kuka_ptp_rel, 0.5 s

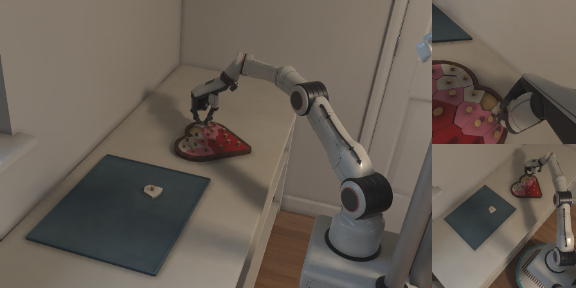R joints 44 56 45 16 69 -85, 717 -462 820, 2 1 -100, 99 15 2, 1, tips 21 50 176, 23 82 178, 9 63 92, -14 59 82, -31 58 74. Torso joints 364. Base. Camera 159 1271 1775, 24 -83 -50, -95 -31 7

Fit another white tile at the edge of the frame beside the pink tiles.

PTP_REL {A1 -0.31, A2 -1.35, A3 -1.01, A4 -1.58, A5 2.72, A6 0.29}
GRIP(4.1)
SET_thumb({thumb_x -0.1, thumb_y -2.1, thumb_z 0.2})
SET_index({index_x -0.9, index_y 2.6, index_z 0.3})
SET_middle({middle_x 0.1, middle_y 0.0, middle_z 1.6})
SET_ring({ring_x 0.0, ring_y 0.0, ring_z 1.3})
